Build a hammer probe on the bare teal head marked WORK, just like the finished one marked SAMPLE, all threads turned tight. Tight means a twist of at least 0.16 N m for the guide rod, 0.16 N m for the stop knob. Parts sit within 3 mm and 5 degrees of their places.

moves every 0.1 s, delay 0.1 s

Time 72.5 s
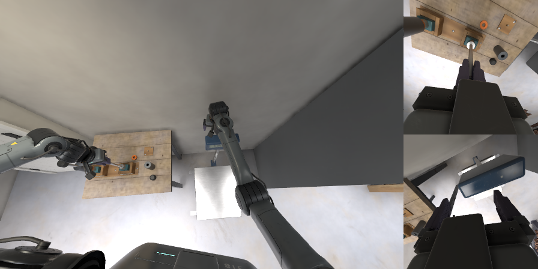C568 R514692331500600500599500486094e539633244 L379680282500600500596500526011e349563234

L500500500500557500500
L500500500500559500500
L500500500500559500500
L500500500500558500500
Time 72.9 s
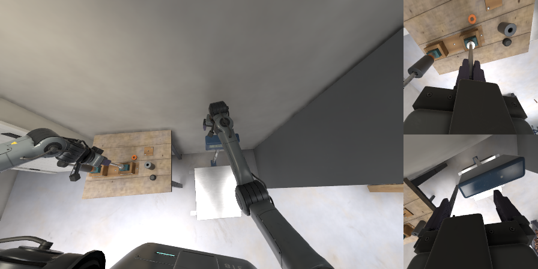C568 R514692331500600500599500486094e539633244 L379680282500600500586500450011e350560235

L500500500500558501500e502496506
L500500500500559501500
L499500500500559501500
L499500500500558501500e504489510
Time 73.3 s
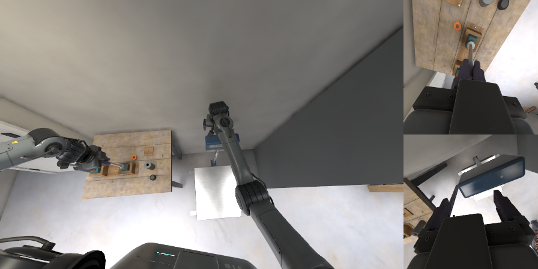C568 R514692331500600500599500486094e539633244 L379680281500600500515500401011e350558237

L499500500500559501500
L499500500500559500500
L499500500500558500500
L500500500500559500500e509485516
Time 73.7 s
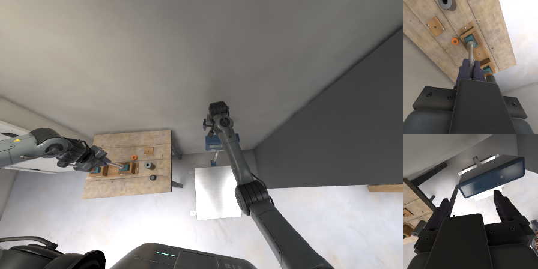C568 R514692331500600500599500486094e539633244 L379680281500600500432500427011e352553242

L500500500500559501500
L500500500501559500500e513484520
L500500500500558500500
L500500501500558501500
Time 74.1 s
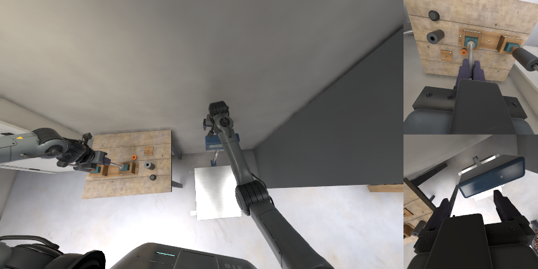C568 R514692331500600500599500486094e539633244 L379680281500600500400500508011e357546249

L500500500500559500500
L500500500500559500500
L500500500500559501500e518487521
L500500500500558501500
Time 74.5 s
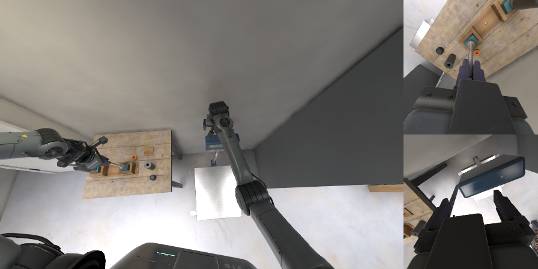C568 R514692331500600500599500486094e539633244 L379680281500600500444500583011e363541257

L500500500500558501500
L500500500500555500510e520492520
L500500500500535500500
L500500501500512501500
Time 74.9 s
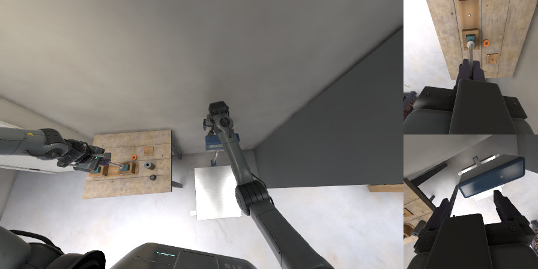C568 R514692331500600500599500486094e539633244 L379680281500600500528500596011e371537266

hold
L499500499500495500500
L500500499500474500500
L500500500500452500500
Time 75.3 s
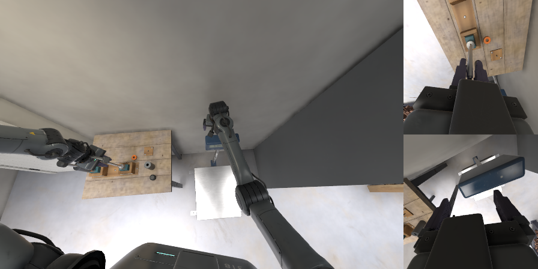C568 R514692331500600500599500486094e539633244 L379680282500600500535500594021e372536267

L500500501500443500500
L500500500500442500500
L500500500500442500500e484510482
L500500500500441500500
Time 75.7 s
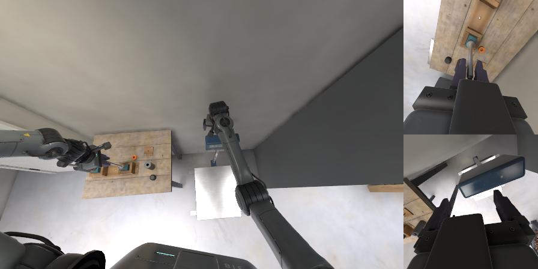C568 R514692331500600500599500486094e539633244 L379680281500600500457500590021e364540259

L500500500500441500500
L500501500500441500500
L500501500500442500500e488514483
L500500500500442500500
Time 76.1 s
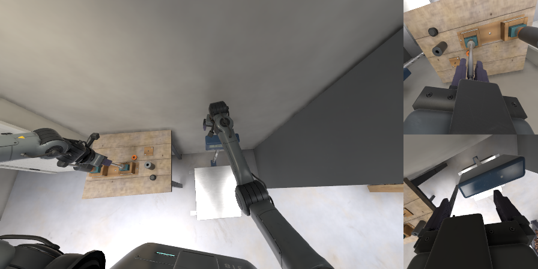C568 R514692331500600500599500486094e539633244 L379680281500600500403500522021e357546250

L500499500500442501500
L500500500500442500500e492515486
L500500500500441500500
L500500500500441500500
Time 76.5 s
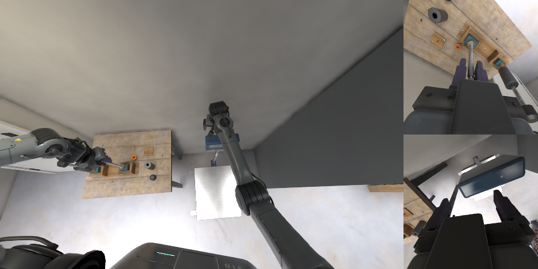C568 R514692331500600500599500486094e539633244 L379680282500600500421500438021e353552243

L500500500500441500500e495513488
L500500500500441500500
L500500500500442500500
L500500500500442500500
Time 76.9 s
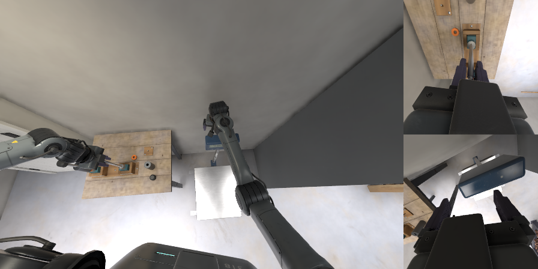C569 R518694331500600500599500485094e542635244 L383682283500600500499500400021e353560238

L500500500500442500500
L500500499500442500500
L499500500500441500500
L499500500500441500500
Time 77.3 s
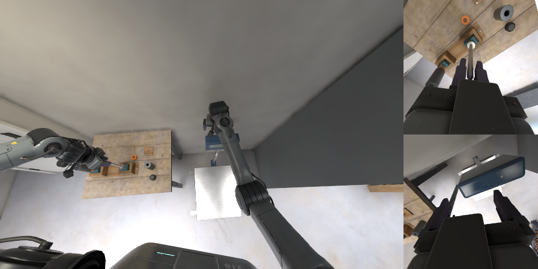C568 R518694331500600500599500485094e542635244 L383682282500600501577501437021e352563236

L500500500500441500500
L501501500500446499500
L500500500500466499500
hold
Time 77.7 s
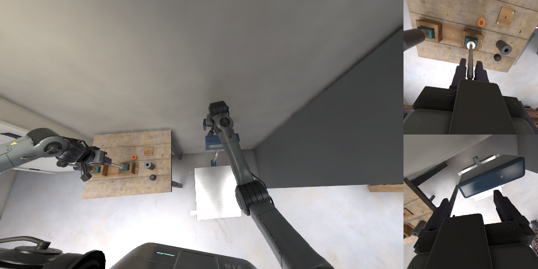C568 R518694331500600500599500485094e542635244 L383682282500600500598500519021e352565235

L500500500
hold
L500500500500500500478
hold
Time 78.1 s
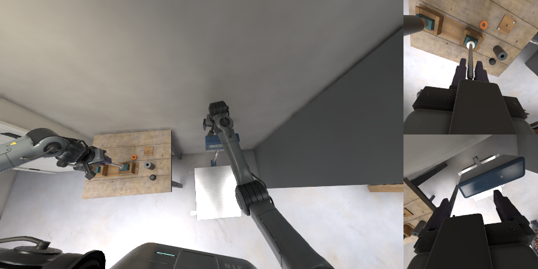C568 R518694331500600500599500485094e542635244 L383682282500600500596500529021e352564235

L500500500500501500500
hold
L500500500500504500500
L500500500500524500500
L500500500500546500500e500498502
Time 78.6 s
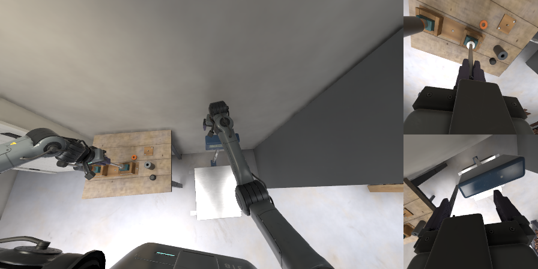C568 R518694331500600500599500485094e542635244 L383682282500600500597500526012e352564235

L500500500500557500500
L500500500500559500500e501497504
L500500500500559501500
L500500500500558500500
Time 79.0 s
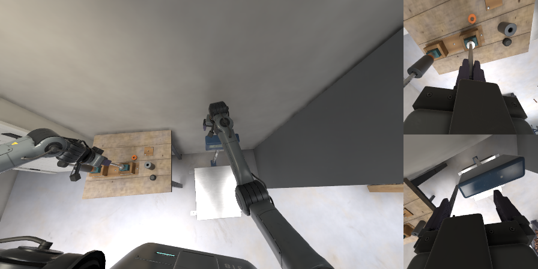C568 R514692331500600500599500486094e539633244 L379681281500600500587500450011e349562235

L500500500500558500500
L500500500500559500500e502494506
L500500500500559500500
L500500500500559500500
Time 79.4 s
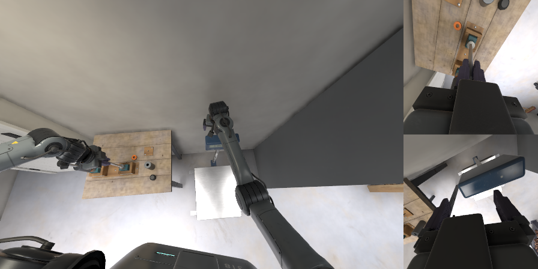C568 R514692331500600500599500486094e539633244 L379681281500600500515500401011e350560236

L500500500500559500500e504489510
L500500500500558500500
L500500500500559500500
L500500500500559500500e509484517
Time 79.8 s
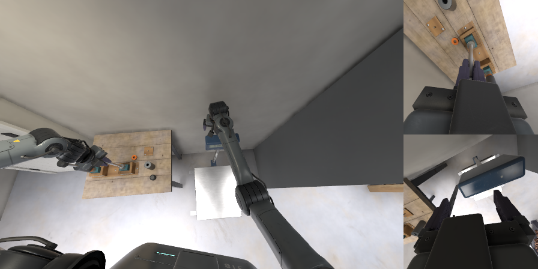C568 R514692331500600500599500486094e539633244 L379680281500600500432500426011e352555241

L500500500500558500500
L500500501500559500500
L500500500500559500500e512484519
L500500500501559500500
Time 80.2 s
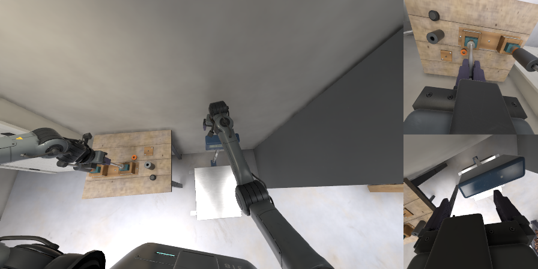C568 R518694331500600500599500485094e543635244 L383682282500600500400500508011e359550249

L500500500500558500500
L500500501500558500500
L500500500500559500500e518487522
L501500500500559501500
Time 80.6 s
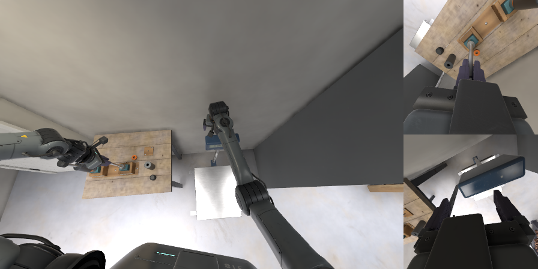C568 R514692331500600500599500486094e539633244 L379681282500600500443500582011e361542256

L500500500500558501500
L500500500500555501510
L500500500500535501500
L500500501500513500500
